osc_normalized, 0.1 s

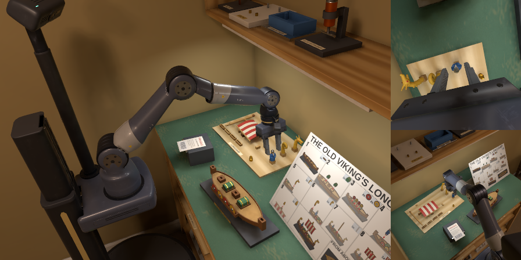R 657 -137 80, 1 -17 -98, -100 -7 1, 42. Base. Camera 97 -1007 891, 23 80 -56, 93 -35 -12

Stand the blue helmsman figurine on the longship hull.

[-0.002, -0.001, -0.055, 0.000, 0.000, 0.000, 0.24, 0.000, 0.000, 0.000]
